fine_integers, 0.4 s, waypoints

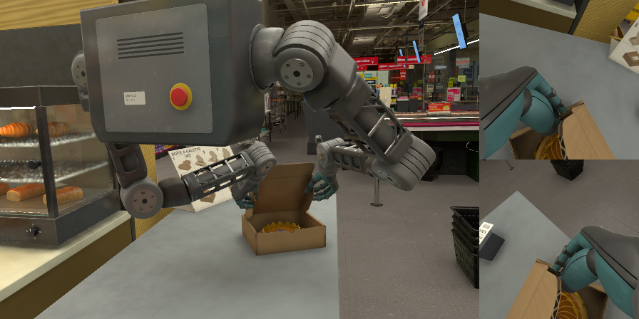R 615 -98 993, 17 75 -64, 73 -53 -43, 7, tips 15 33 125, 21 54 125, 2 56 126, -13 52 122. L 485 73 988, 76 -2 -65, 32 -85 41, 7, tips 13 -32 125, 20 -52 126, 4 -55 125, -13 -54 122. Base. Camera -685 -466 1344, 88 43 -17, 44 -90 -4
61524,-9797,99312,-21723,-8640,-6188,669,1495,3339,12539,2094,5417,12478,248,5598,12571,-1275,5225,12152,48460,7256,98781,25542,7034,11626,665,1345,-3224,12455,2039,-5232,12559,416,-5544,12469,-1309,-5373,12223,0,0,0

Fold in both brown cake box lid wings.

59924,-10987,96685,-19762,-8469,-7587,0,1859,7223,10861,1987,3965,11867,471,4346,12053,-1214,4826,11994,46926,5999,96365,24201,5691,14097,0,1925,-6918,10863,1940,-3252,11664,439,-4830,12274,-1232,-4833,12043,-23,-4,0
